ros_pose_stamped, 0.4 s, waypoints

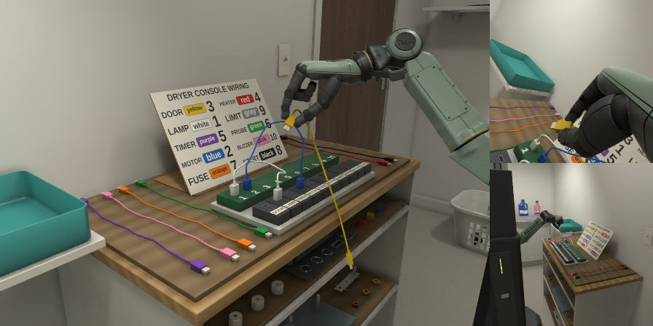R 168 -504 1090, 34 -38 -86, 52 -68 51, 2, tips 21 41 148, 21 72 150, 8 54 75, -14 52 67. Base. Camera 884 -50 1267, -73 -60 -32, -63 77 0
pose: {position: {x: 0.1676, y: -0.5044, z: 1.0895}, orientation: {x: 0.911, y: 0.314, z: 0.104, w: 0.246}}
gripper: {position: 0.0022}
thumb: {thumb_x: 0.0213, thumb_y: 0.0414, thumb_z: 0.1482}
index: {index_x: 0.0212, index_y: 0.0717, index_z: 0.1500}
middle: {middle_x: 0.0083, middle_y: 0.0538, middle_z: 0.0751}
ring: {ring_x: -0.0135, ring_y: 0.0521, ring_z: 0.0667}
base: {forward: 0.0000, left: 0.0000, turn_left: 0.000}

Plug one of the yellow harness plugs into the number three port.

pose: {position: {x: 0.1586, y: -0.5637, z: 1.0467}, orientation: {x: 0.849, y: 0.451, z: -0.094, w: 0.258}}
gripper: {position: 0.0000}
thumb: {thumb_x: 0.0241, thumb_y: 0.0724, thumb_z: 0.1352}
index: {index_x: 0.0276, index_y: 0.0398, index_z: 0.1359}
middle: {middle_x: 0.0082, middle_y: 0.0539, middle_z: 0.0751}
ring: {ring_x: -0.0136, ring_y: 0.0521, ring_z: 0.0667}
